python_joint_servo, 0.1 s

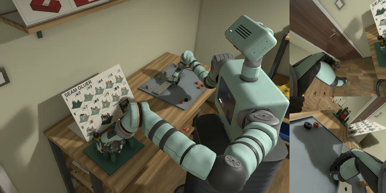R joints -6 34 67 75 110 -135 -39, 176 -630 37, 0 0 -100, 83 56 0, 18, tips 13 24 104, 20 54 105, 6 55 105. L joints 94 71 -75 100 99 -82 78, 558 231 347, 0 0 -100, -100 0 0, 21, tips 13 -16 104, 13 -62 105, 5 -37 62. Torso joints 311. Base. Camera 463 763 992, -3 -79 -61, -100 4 0
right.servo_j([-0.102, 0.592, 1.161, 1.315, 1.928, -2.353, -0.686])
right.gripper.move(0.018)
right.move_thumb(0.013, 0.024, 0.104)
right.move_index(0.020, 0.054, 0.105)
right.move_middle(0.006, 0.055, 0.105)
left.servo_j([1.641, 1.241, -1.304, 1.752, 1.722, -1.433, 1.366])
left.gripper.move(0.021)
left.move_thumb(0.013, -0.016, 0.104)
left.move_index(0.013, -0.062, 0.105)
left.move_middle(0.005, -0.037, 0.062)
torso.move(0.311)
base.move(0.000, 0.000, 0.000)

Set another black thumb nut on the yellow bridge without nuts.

right.servo_j([-0.146, 0.619, 1.120, 1.419, 2.054, -2.386, -0.554])
right.gripper.move(0.003)
right.move_thumb(0.014, 0.039, 0.100)
right.move_index(0.019, 0.046, 0.102)
right.move_middle(0.005, 0.047, 0.102)
left.servo_j([1.641, 1.242, -1.303, 1.752, 1.722, -1.433, 1.365])
